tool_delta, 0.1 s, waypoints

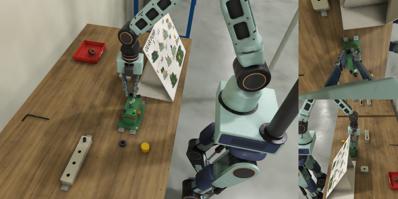R -53 722 734, -1 100 0, 100 1 -9, 19. Base. Camera 822, 3 72 69, 100 -3 0

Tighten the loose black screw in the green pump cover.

R500500500500500447500 B500500500
